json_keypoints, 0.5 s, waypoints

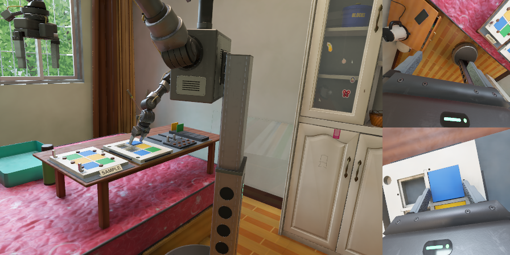R 546 -322 828, 48 -19 -86, -37 -93 0, 78. L 420 506 1311, 0 0 -100, 0 -100 0, 110. Base. Camera -243 1154 1337, 27 -93 -24, -96 -29 5
{"right": {"points": [489.1, -299.7, 931.4, 564.6, -277.2, 828.6, 528.2, -367.7, 828.3]}, "left": {"points": [420.4, 506.5, 1431.1, 420.4, 441.5, 1311.1, 420.4, 571.5, 1311.1]}, "base": [0.0, 0.0, 0.000]}

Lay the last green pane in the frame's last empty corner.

{"right": {"points": [488.9, -299.8, 939.4, 568.0, -271.3, 837.1, 525.2, -374.6, 836.4]}, "left": {"points": [420.4, 506.5, 1431.0, 420.4, 441.5, 1311.0, 420.4, 571.5, 1311.0]}, "base": [0.1, 0.0, 0.001]}
